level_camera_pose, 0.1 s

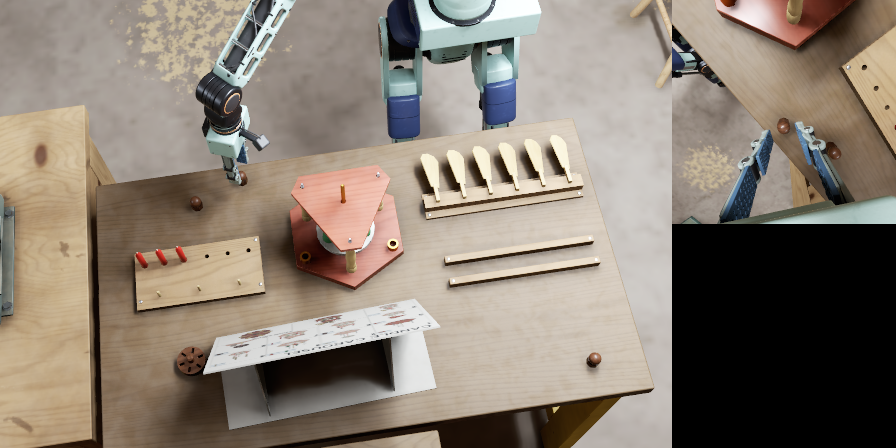R -283 1679 935, -1 100 0, -25 -1 -97, 42. Base. Camera 1747, -4 90 43, 100 4 0
R429920484499600500475499403042 B500500500

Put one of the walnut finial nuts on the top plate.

R429921484499600500478499403042
